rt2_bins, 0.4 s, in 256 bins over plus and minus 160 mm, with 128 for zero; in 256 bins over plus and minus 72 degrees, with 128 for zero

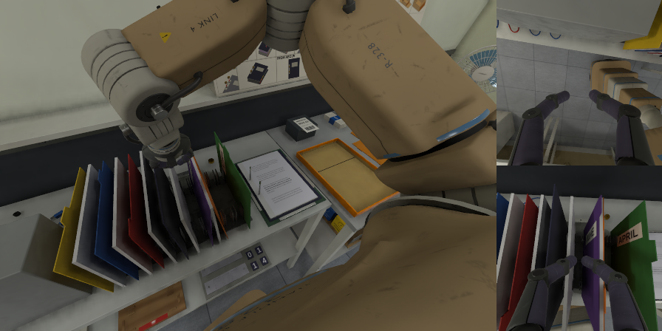R 474 -99 256, 49 -9 -87, -19 -98 0, 6, tips 0 -12 147, 0 11 147. L 318 411 347, 0 0 -100, 0 -100 0, 30, tips 0 24 146, 0 -23 147. Base. Head -37 46. Camera 83 -47 604, 56 -42 -72, -60 -80 0

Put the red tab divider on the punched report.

0 128 127 128 128 128 128 242 128 128 128 128 128 128 128 127 128 128 128 128 194 128 128 128 128 128 128 137 174 128 128 128
